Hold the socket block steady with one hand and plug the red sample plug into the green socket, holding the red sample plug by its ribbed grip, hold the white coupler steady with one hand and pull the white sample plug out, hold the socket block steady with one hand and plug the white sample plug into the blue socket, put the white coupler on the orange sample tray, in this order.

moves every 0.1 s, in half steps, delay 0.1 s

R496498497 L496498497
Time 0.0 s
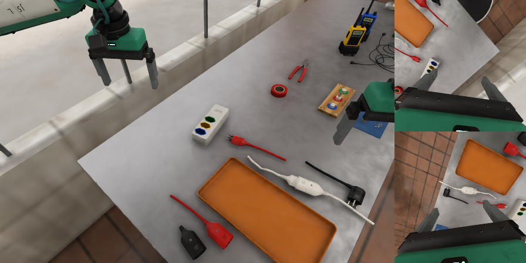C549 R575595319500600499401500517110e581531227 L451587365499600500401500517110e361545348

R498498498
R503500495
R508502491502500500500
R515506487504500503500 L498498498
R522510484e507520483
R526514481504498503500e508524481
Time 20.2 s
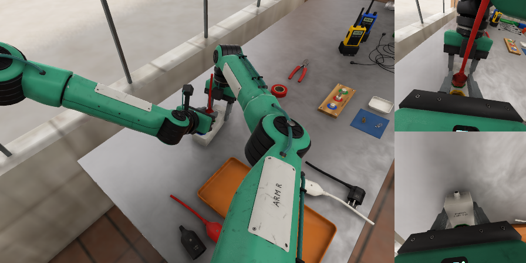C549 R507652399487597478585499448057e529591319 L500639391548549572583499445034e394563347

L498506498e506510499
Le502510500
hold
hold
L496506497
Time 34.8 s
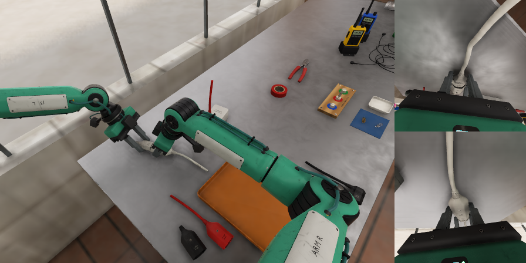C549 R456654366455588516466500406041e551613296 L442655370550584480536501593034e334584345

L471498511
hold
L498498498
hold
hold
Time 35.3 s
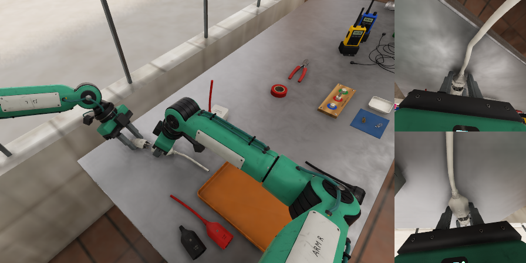C549 R456654366456588516466500406041e551613296 L437655372550584480536500593034e330584343

R500500498 L500498498
R500504498500500500515
R500504498
hold
hold
R500496498
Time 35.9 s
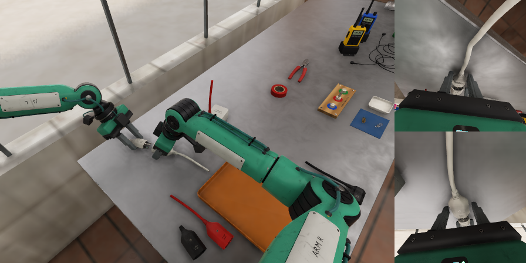C549 R456655366456588516466500406056e551613295 L438655372550584480536500593034e330584343

R501478496
R503458496 L500494498502500500500e505492503
R507446495 L500472498505504503500
R515444495500496500503 L506448499513510505500
R539452489500490498500 L522440500521516506500
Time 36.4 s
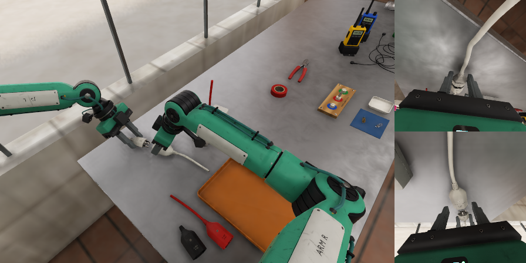C549 R457647365456588516466500406056e552610296 L438651372549585482538498593034e330581343

R566464485503482496503e541468478 L539446500527522509500
R585470482503476496500 L545460499529524510500
R591474482501474496503 L543472500529524510500
R591476482501474496500 L536482501529522510500
R589478483501474496500 L532486502529522510500
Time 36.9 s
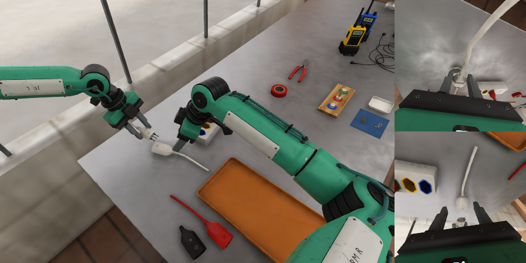C549 R476638362456589509484502401064e562603290 L447641373539592494556481581034e339571347

R589478485501474494500 L528490502529522508500
R590480489501472494500 L528490502531522508500
R584482498501470494500 L526490501531524510500
R580484508501470494500 L524490503529524510500
R570488518502470492500e500478510 L522490504529522510500
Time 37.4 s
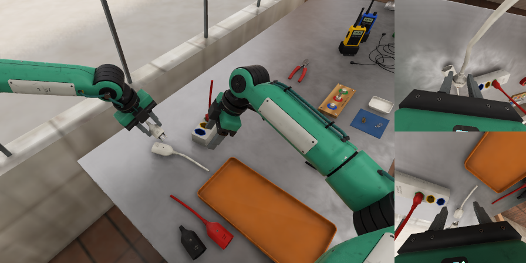C549 R500634360459591499510503401064e570597281 L455639374532594512573468560034e349564349

R562490529504468493500 L520490504529522508500
R552494537504468493500 L520490502529522508500
R546496544501468494516 L520490502529524510500
R539498549501468494500 L522490502529524510500e535478501
R536500554504468493500 L522488502529522510500e537476499
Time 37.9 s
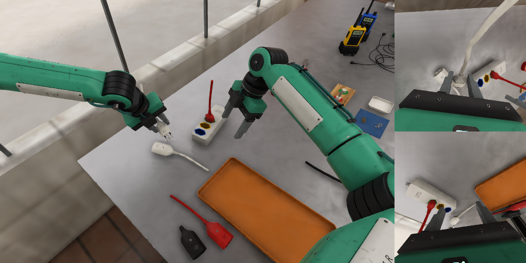C549 R515632369465593489538504407080e568593287 L461637375529591530586462534034e357558350

R530502555504468493500 L520488502531522508500
R524502556504470493500 L522488500531524508500
R515502556504470493500 L522488502529524510500
R505506556504468493500 L524488501529522510500
R489508555504468493500 L524488501529522510500
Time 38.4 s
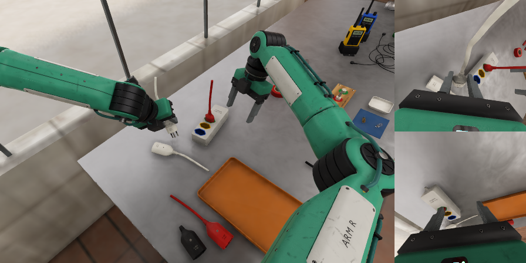C549 R523633384474595482563503422080e557589301 L468634376529583547593465504034e365553349

R473508552504470493500 L526486501529522508500
R460508545504474493500 L528484502529522508500e535488497
R453508540503478495500 L531486500529524510500e538486495
R453510533503480495500 L537484499529524510500e538490495
R453514529503482496500 L541484500529522508500e538496495
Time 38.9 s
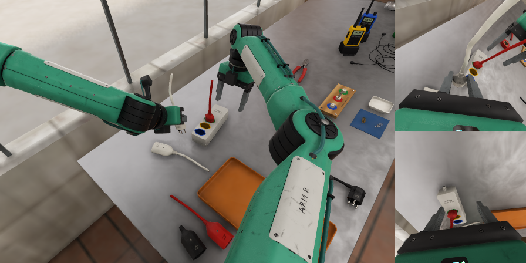C549 R515636397483596479580500440080e539585315 L476631377534572561594475476034e374549348

R462516517501488496500 L547482501531522508500e546496493
R473518505500494498500 L551486500531524510500
R484512497 L551492498529524510500
L547500497527522507500
L529512498523518507500
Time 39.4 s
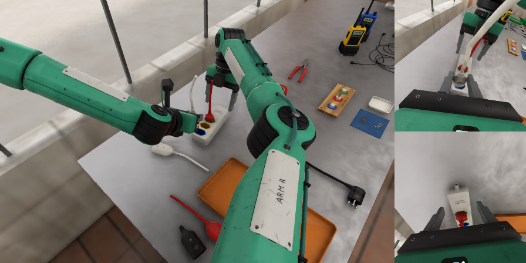C549 R508640400487597478584499446080e530586320 L489628378543558570588492453034e385548347

L513518498517512505500e523516498
L500512498510506502500
L498504498
hold
hold
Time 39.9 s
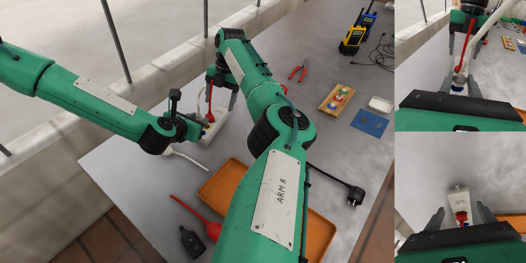C549 R508640400487597478584499446080e530586320 L492632378546551572584500446034e390551346

R498498498
R498500498
R495516495
R494532491500500498495
R494536491
R495528493500498500500
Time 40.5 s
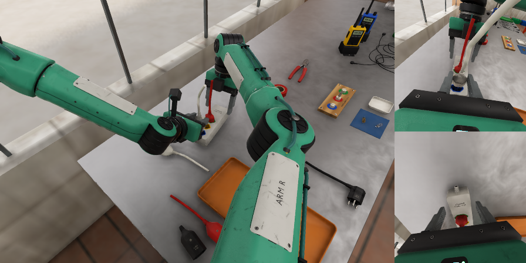C549 R508645400487597478584499446075e530588319 L492632378546551572584500446034e390551346

R495524493
R495524495
R497520495
R496512497
R498506498
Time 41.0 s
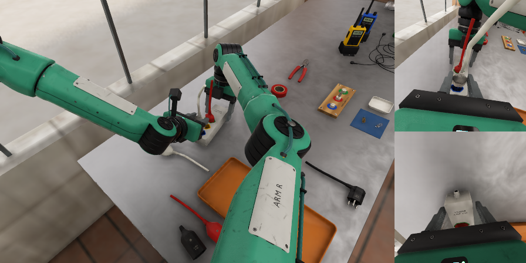C549 R507651399487597478585499447075e529591319 L492632378546552572584500446034e390551346

hold
hold
R497496495500500498460 L498498498500502500500
R497496495500500498460
R498496498500500500460 L496496499500500500500
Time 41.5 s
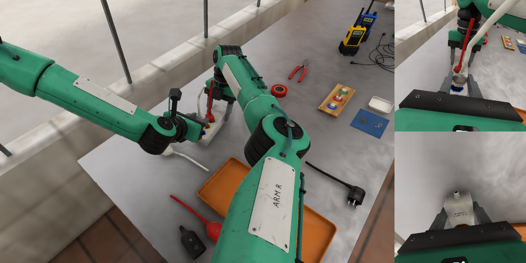C549 R507652399488597478585499447058e529592319 L492632378547552572584500445034e390551346

R498498498500500500490
R498498498500500500490
R497498495500500500490 L498498498
hold
hold
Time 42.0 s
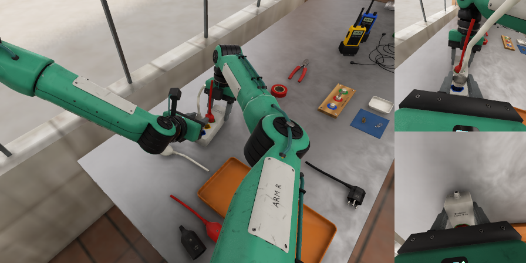C549 R507652399488597478585499447057e529592319 L492631378547552572584500445034e390551346

hold
R498498498
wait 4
L498508498497502504500
L498520498497504505500
L498526500
L498526500e508520502
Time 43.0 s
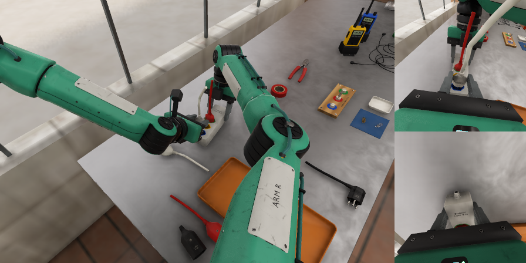C549 R507652399488597478585499447057e529592319 L492634378547554570583501444034e390552346

L498522500
L498518498
L496512497
L496508497
L498506498
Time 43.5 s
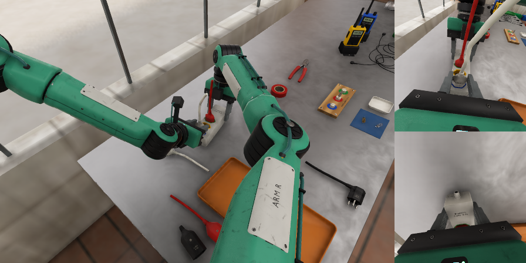C549 R507652399488597478585499447057e529592319 L492640378547554570583502444034e391556347

hold
hold
L498508498
L498516498
L496522497
L496524497
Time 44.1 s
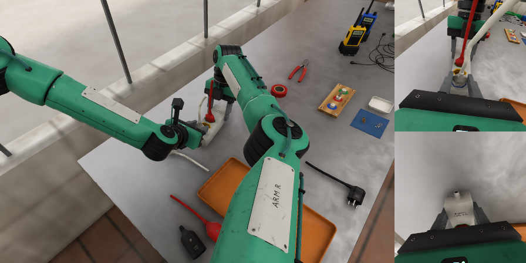C549 R507652399488597478585499447057e528592319 L492641378547553571583502444034e392557347

L496524497498500502500e508516500
Re493494505 L496530497e512516502
hold
L496522497
L496522497
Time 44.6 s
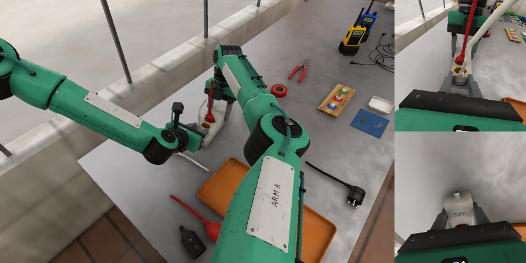C549 R507652399488597478585499447057e528591319 L492643378547552571583502444034e392559347

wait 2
L496516497
L496508497
L496502497
L496496497
L496494497
hold
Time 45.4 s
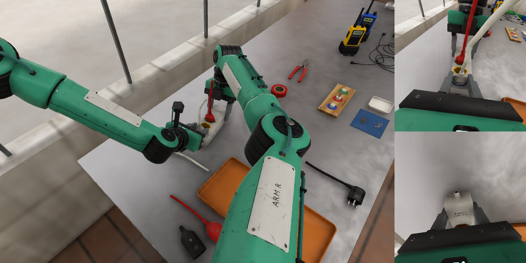C549 R507652399488597478585499447057e529591319 L492643378546554571583501444034e392559347

hold
hold
L497502495
R498498498 L497508495
L496512497
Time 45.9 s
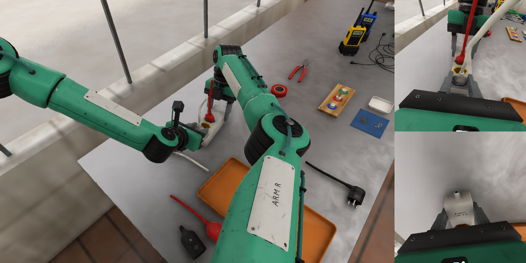C549 R507652399488597478585499447057e529591319 L492643378546554571583501444034e392559347

L496518497
L496524497e506512499
L496528497
L496530497
hold
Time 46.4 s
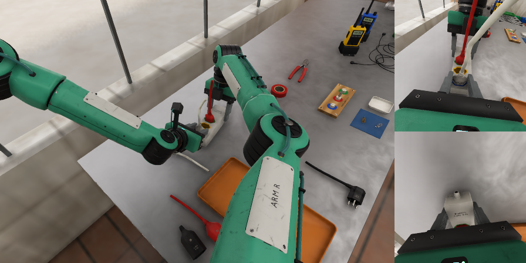C549 R507652399488597478585499447057e528591319 L492643377547552571583501444034e392560347

hold
L496516497
R498498498500500500516 L496504497495500505517
L496502497
hold
hold
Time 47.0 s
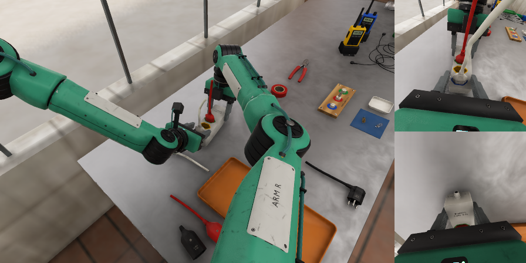C549 R507652399488597478585499447057e529591319 L492644377546554570583502444051e392559347

hold
hold
R498492498 L497496495
R498470498 L486484479500504500500
R502444498500502500500 L473470464500508502500e475464501
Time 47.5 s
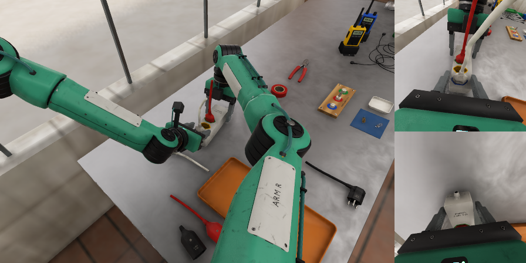C549 R507652399487597478585499447073e529591319 L492644377546554570583502444051e392559347

R515422489500508500500 L462456458496518507500
R532416474500514500500 L457454461496528511500
R556428456500516500500 L456466475495534513500e428452502
R570446445500516500500 L458482487495536515500e426474504
R577460440500516500500e582488445 L462492495495536515500e430484502
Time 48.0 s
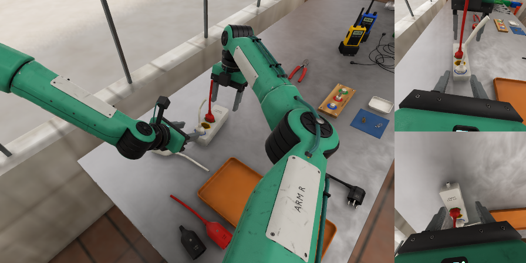C549 R514634395486597479580499440073e540585314 L483635368554559559571506430051e380546347

R578466438498516500500 L466496495493536513503e443484499
R576466436498516500500 L469496494493536513500e458476494
R576466438500518502500 L471496494495536513503e476462489
R576466438500518502500 L471496494495534513500e493452484
R578468436498516500500 L471496494495534515500e515436476
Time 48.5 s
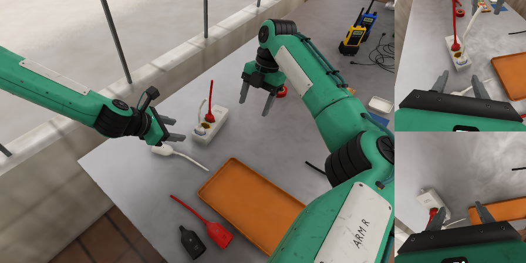C549 R534625379483597482570499429073e562583297 L474634367562569537543509410057e366539346

R578470436498516500500 L473496495495536513500e548416463
R575472440500516500500 L474494497496534511500e577406452
R549482459 L480496498496520509500
R516492483 L490496500499506504503
hold
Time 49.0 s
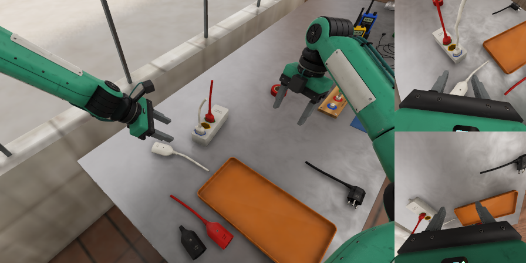C549 R554619364480597485560499420073e574580281 L469633366562577517516509402057e375521337

hold
hold
hold
Le517496495
R501500494500502500500 L501502496500502500500e492520509
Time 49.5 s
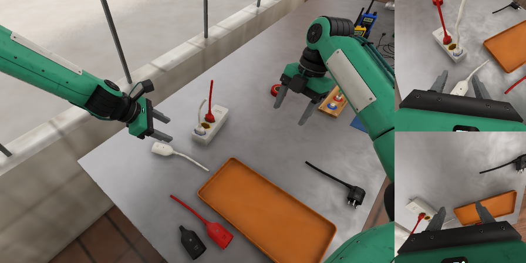C549 R553619365480597484560499420073e574580281 L468633367561577517515509402060e375520337

R511504488500506500500 L497502495499508504500e424578542
R522506480500508500500 L482500496496516507500e362636560
R529508475500510500500 L469502490493526513503e361644554
R520504482 L458502484491536515500
L456502487491538513500
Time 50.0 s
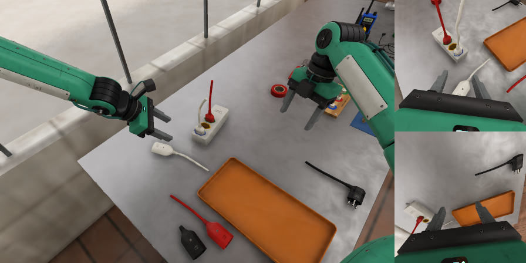C549 R558620361479597485556499417073e577581277 L467633367559580513509510401063e359536345

L465514491493536513500
L469530494495536513500
L475546495495536513500
L479556494495536513500
L487544493496526509500
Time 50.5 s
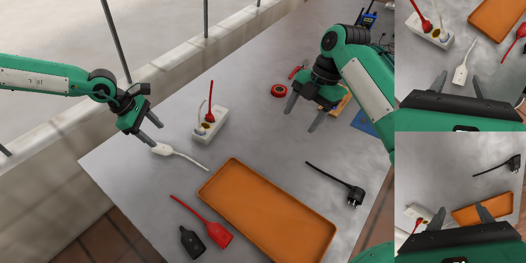C549 R559621360479597485555499416073e577581276 L458639365549586489475502403063e348556348

L495520497
hold
L498498498
hold
hold
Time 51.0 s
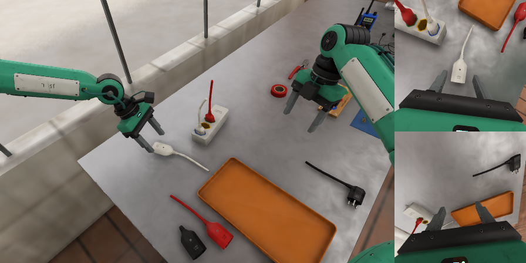C549 R559621360479597485555499416073e577581276 L456645365544588482464499407063e350562349

R496498499
L498498500
hold
R496498497
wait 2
L505518497500500500496
L509534496500500500493
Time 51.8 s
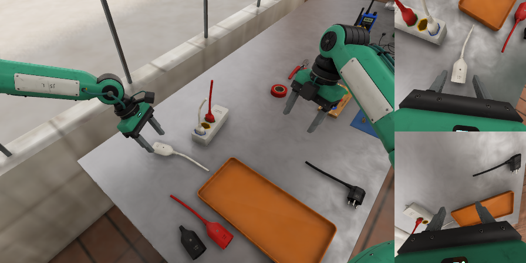C549 R559621360479597485555499416073e577581276 L456645365544588483464499407063e350562349

L507538495
L502528498e514516503
L498522500
L498516498
hold
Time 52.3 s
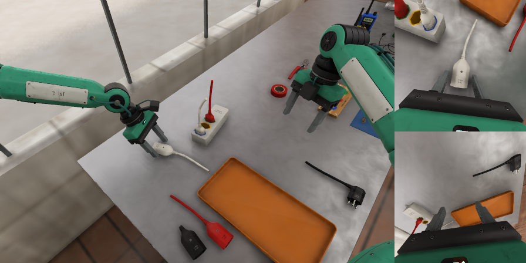C549 R559621360479597485555499416073e577581276 L458653365544588482464499407056e353566350

L498500498
hold
L496498497500500500460
L496498499500500500460
L498498500500500500460
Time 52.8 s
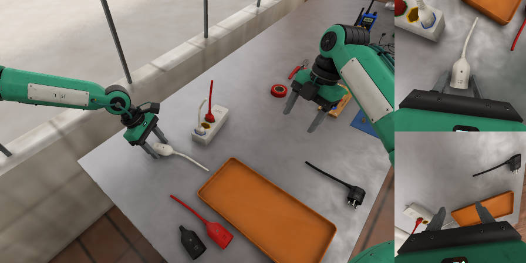C549 R559621360479597485555499416073e577581276 L458655365544588482464499407044e353567350

L498498498502500500490
L498498498502500500490
L498498498500500500490
hold
hold
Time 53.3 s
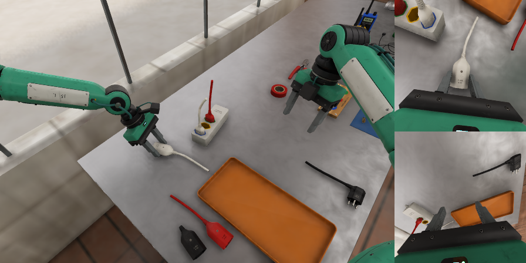C549 R559621360479597485555499416073e577581276 L458655365544588483464500407041e353566350

hold
hold
L498472498
L503446495500502498500
L525434478500504498500
L547444458500506500500
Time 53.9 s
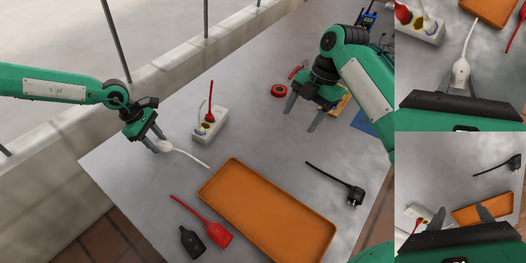C549 R559621360479597485555499416073e577581276 L459648364544588483464500407041e352564350

L568466444500508502500
L577488440500508500500e577486503
L578502438500506498500e579496502
L573504441500506498500
L571504443500506500500
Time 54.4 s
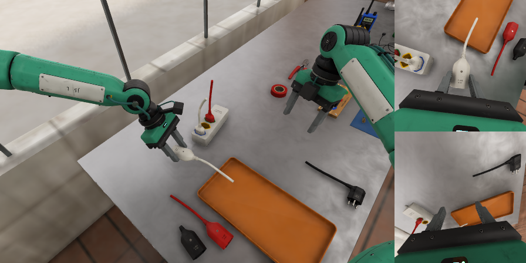C549 R559621360479597485555499416073e577581276 L478643350543588480458500409041e367558350

L571504443500506500500
L571504443502506500500
L571506443502508498500
L573506441500508498500
L573508441500506500500
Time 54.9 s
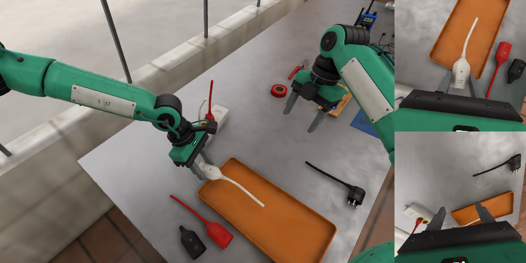C549 R559621360479597485555499416073e577581276 L497645335541589478452500412041e387559348

L575510442500506500500e582516476
L571514443500506498500
L556522454500506498500
L537528467500506498500
L515528485
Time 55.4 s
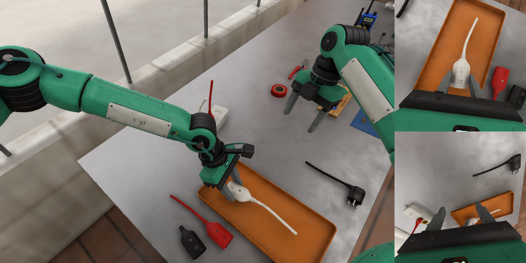C549 R559621360479597485555499416073e577581276 L515649322539589475447500415041e406564342

L503526495500502500500
L498514498
hold
L496502499502500500500
hold
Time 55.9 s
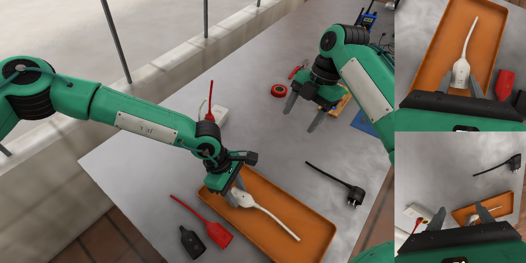C549 R559621360479597485555499416073e577581276 L516653321539588474446500416041e410568341

hold
L496500499
L496498499500500500515
hold
hold
hold
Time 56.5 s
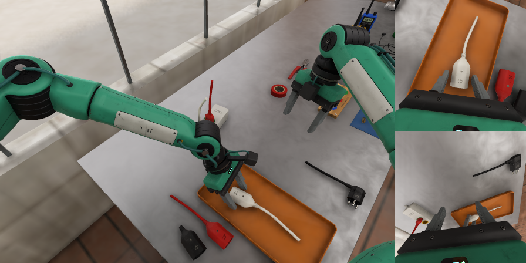C549 R559621360479597485555499416073e577581276 L516654321540588474446500416056e409568341

L496494497
L494472499
L491444502
L485420505
L478410506
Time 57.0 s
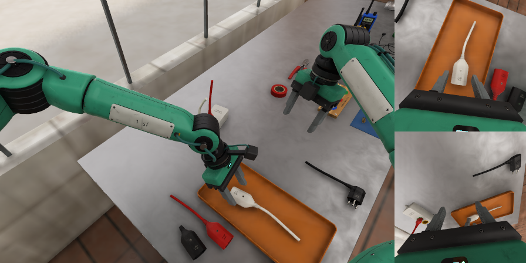C549 R559621360479597485555499416073e577581276 L515646321540588475446500416056e408564342

L470414508
L464424509e464454507
L459428510
L455432511
L455452511
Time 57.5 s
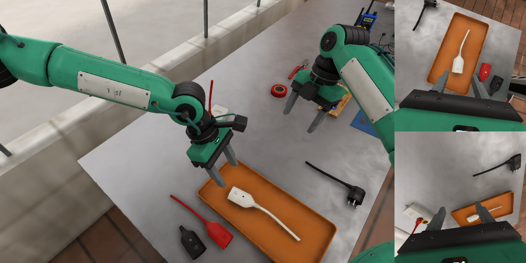C549 R559621360479597485555499416073e577581276 L507625324540588475446500416056e398550344

L460474508
L475490505
hold
hold
hold
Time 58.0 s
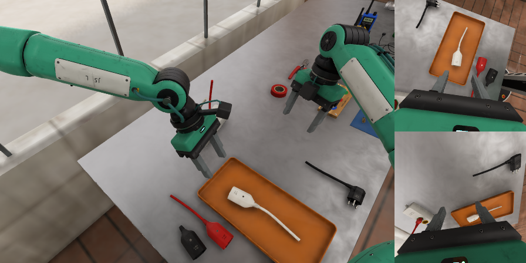C549 R559621360479597485555499416073e577581276 L500621326540588475446500416056e389546345

hold
hold
hold
hold
hold
